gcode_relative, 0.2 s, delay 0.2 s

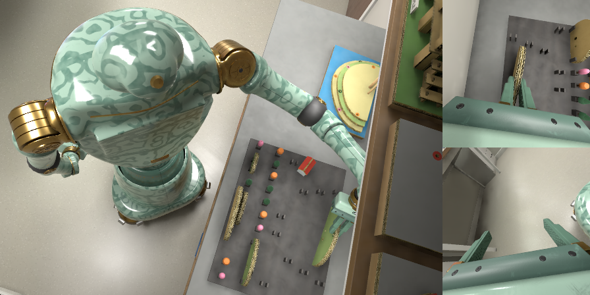R -215 -259 490, -81 25 -53, 53 71 -47, 110. L 569 390 944, 35 -38 -86, -75 -66 -1, 11. Base. Camera 496 -75 1945, -27 24 -93, 41 90 11

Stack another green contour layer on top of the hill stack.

T2 G91 G1 X-4.1 Y1.5 Z22.7 A-2.6 B-0.3 C0.3 S9.2
